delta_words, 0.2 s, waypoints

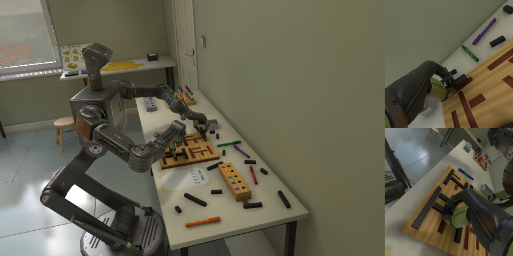R -154 798 1413, -1 100 2, -25 -2 97, 10, tips 15 35 124, 23 60 125, 6 60 125, -10 43 56, -22 42 51. L 8 772 1614, 18 98 11, -97 19 -14, 10, tips 15 -32 124, 24 -58 125, 7 -57 125, -10 -43 56, -22 -42 51. Base. Camera 832, -3 42 91, 100 7 0

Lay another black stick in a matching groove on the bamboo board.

R right 0 close 10t500511497i499494498m500494498r500500500l500500500 L right 0 close 10t500484495i499507497m498509496r500500500l500500500 B500500501
